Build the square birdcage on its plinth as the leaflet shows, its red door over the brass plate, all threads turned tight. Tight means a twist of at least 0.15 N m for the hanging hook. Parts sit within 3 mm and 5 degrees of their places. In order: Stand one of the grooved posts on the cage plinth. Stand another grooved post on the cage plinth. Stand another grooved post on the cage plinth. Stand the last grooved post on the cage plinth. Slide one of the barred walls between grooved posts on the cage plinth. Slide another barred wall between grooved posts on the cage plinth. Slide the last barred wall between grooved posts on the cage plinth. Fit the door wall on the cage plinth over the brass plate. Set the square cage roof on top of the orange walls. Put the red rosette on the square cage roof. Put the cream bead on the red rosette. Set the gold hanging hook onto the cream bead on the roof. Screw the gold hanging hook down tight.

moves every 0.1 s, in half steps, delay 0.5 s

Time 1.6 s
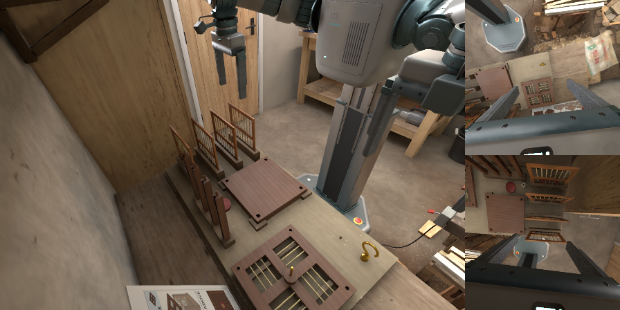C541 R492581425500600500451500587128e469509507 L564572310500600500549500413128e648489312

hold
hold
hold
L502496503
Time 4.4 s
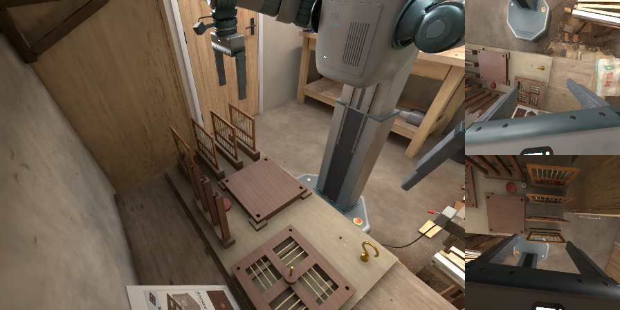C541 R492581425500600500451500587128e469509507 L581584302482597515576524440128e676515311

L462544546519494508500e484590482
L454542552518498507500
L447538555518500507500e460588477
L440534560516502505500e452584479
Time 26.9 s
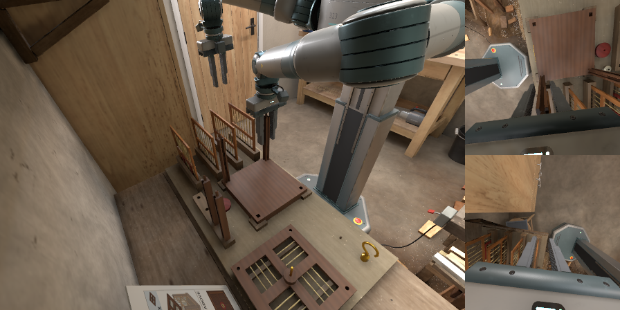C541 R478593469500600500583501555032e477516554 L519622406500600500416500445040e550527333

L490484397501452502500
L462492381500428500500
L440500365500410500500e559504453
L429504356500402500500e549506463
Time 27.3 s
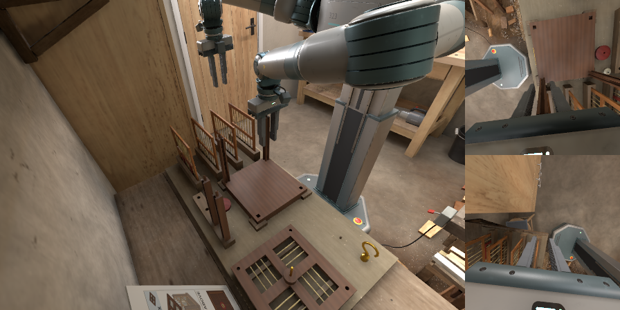C541 R478593469500600500583501555032e477516554 L521622402500600500417500444040e554527329

L425504354500398500500e540510470
L423504352498398501500e527514479
L426508353498396501500e518514487
L427510354498398501500
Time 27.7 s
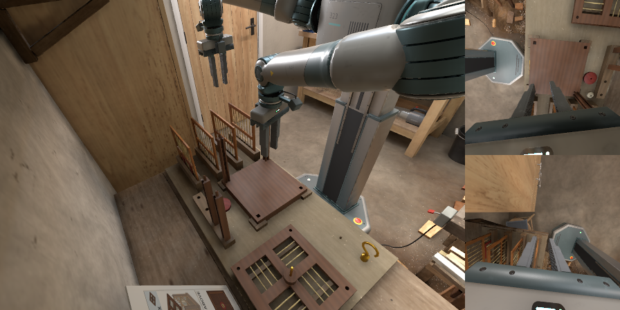C541 R479593469500600500583501555032e477516554 L516620383500600500442500418040e566526319

L433510368498406501500
L442508386498420501500
L457506417498442501500
L471504445498460501500
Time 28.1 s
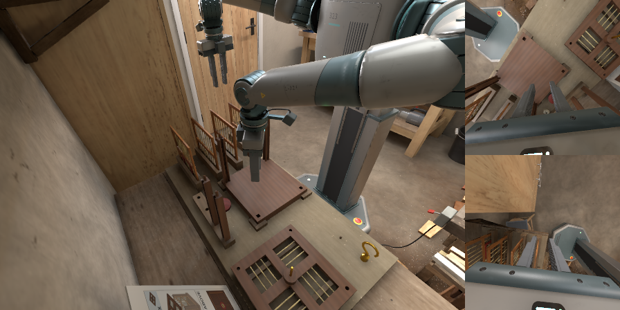C541 R478593469500600500583501555032e478516554 L503621358500600501499501400040e572528314

L485502471
hold
L500498497498498501500
hold
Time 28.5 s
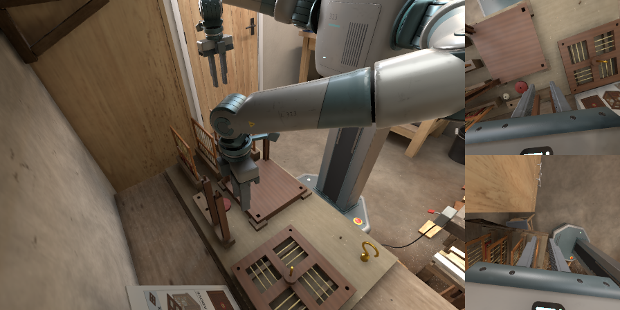C541 R478593469500600500583501555032e478516554 L493623338500600501547500412040e572531314

hold
hold
L491498494
L478498487
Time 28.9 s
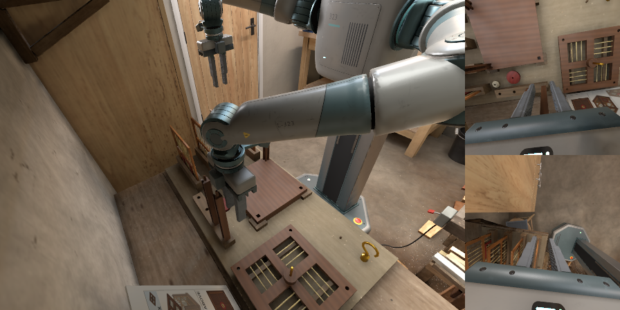C541 R478593469500600500583501555032e478516554 L491623334500600500555500416040e571532315

L465500477e467508523
L459500473
L465498477
L475498484
L488498491
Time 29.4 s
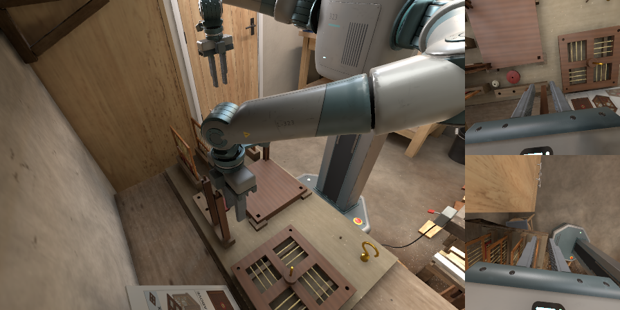C541 R479593469500600500583501555032e478516554 L490623333500600500555500416040e570533315

L496498495500500500500
hold
L503498500500500500460
hold
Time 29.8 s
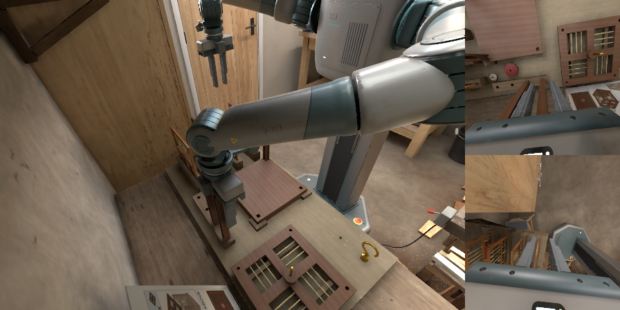C541 R478593469500600500583501555032e478516554 L484624330500600500555500416040e566533318

hold
hold
hold
hold
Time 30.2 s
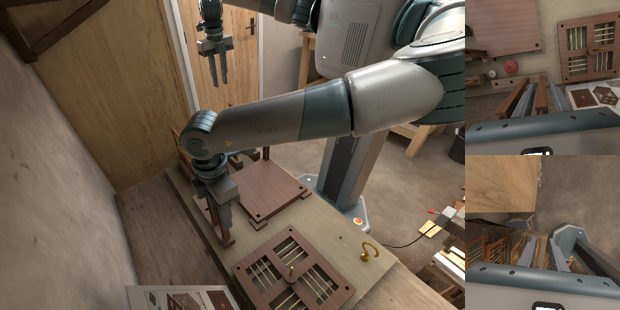C541 R479593469500600500583501555032e478516554 L482623328500600500555500416039e564534319

R514502482 L502482499
R525506461 L503466500
R546514422502502499500e464484407 L508454504
R564520392e458478369 L520456510
R577526366e457480337 L551460527504500499500
R583528362e464490329 L582468546508500497500
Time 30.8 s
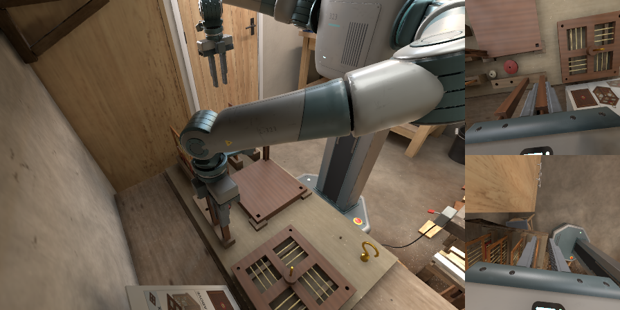C541 R478593469500600500583501555032e478516554 L482623328500600500555500416018e564534319

R578524371e475496338 L613470563510500497500
R571520389e485500358 L629474575510500497500
R551516419e493504398 L638480583513500498500
R536512448e497508432 L641486587512500496500
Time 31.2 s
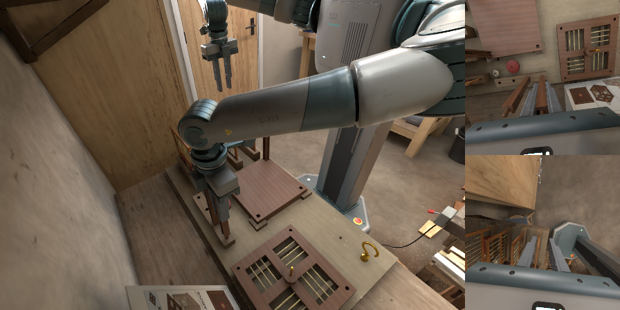C541 R486596456500600501584500554032e471513534 L483617330500600500555500416018e567529318

R518506474e499506466 L641494587512500496500
L639498588512500496500
L634502584512500496500e566504475
L626502577512500496500e562504479
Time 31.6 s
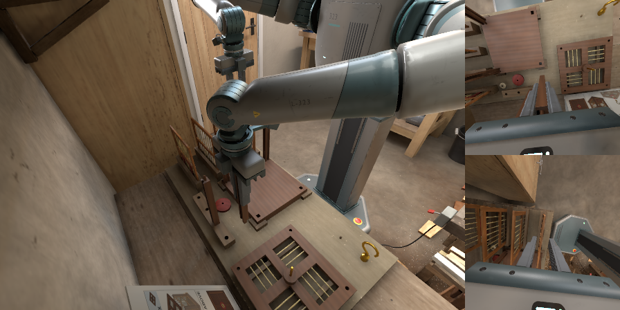C541 R498600435500600501584499554032e468512509 L501612340500600504555503416018e582525309

L604506564509500496500
L580510550509500496500
L549516531
L525520516
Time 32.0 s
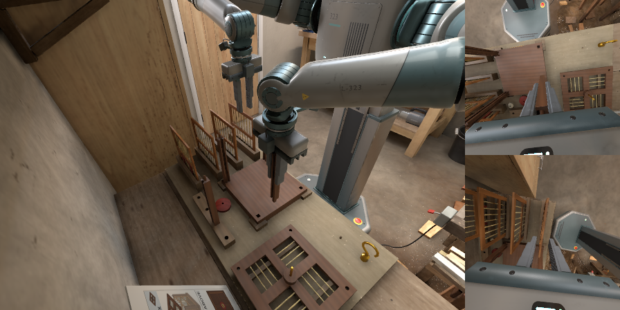C541 R502601429500600501584500554032e468512504 L522612352501600510555508417018e592524305

L510516507
hold
hold
hold
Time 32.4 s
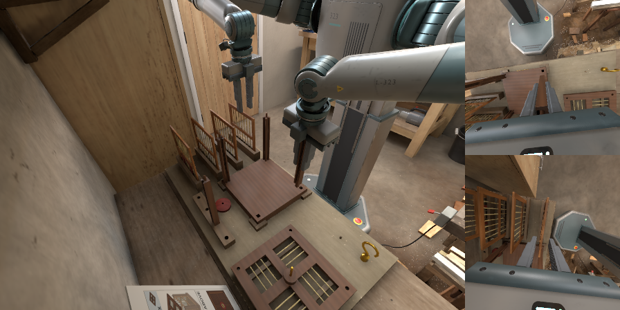C541 R502601429500600500584500554032e468512504 L541613364503599516555511417018e603525301

hold
hold
L500498503
R501498504 L498498504
